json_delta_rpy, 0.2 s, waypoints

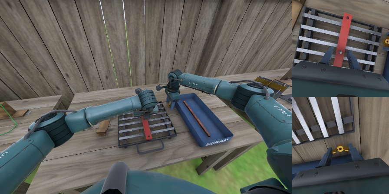R 554 -277 45, -1 0 -100, 100 -1 -1, 51. L 475 -88 81, 42 -1 -91, -1 -100 0, 46. Base. Head -13 40. Camera 112 -19 522, 75 -17 -64, -22 -98 0

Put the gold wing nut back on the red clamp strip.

{"right": {"position": {"x": -7.6, "y": 11.9, "z": 70.0}, "rotation": {"roll": -0.3, "pitch": -0.2, "yaw": 5.1}, "grip": 0.38}, "left": {"position": {"x": -1.0, "y": 41.2, "z": 30.0}, "rotation": {"roll": 0.1, "pitch": 0.3, "yaw": 0.1}}, "base": {"forward": 0.2, "left": -0.2, "turn_left": 0.0}}
